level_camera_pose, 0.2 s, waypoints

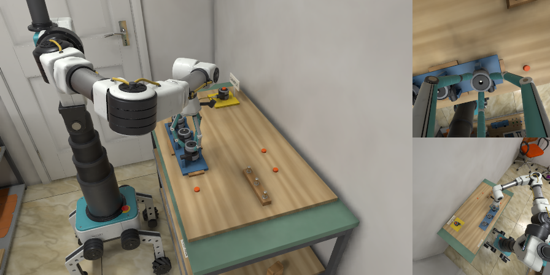R -75 675 893, 0 100 0, -46 0 -89, 44, tips 0 -29 198, 24 14 199, -25 14 199. Base. Camera 782, -2 59 81, 100 3 0
R481669473500600500454500411044t500500500i500500500m500500500 B500500500

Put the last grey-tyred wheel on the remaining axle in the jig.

R481670473500600500454500411029t500514497i479488493m520488494
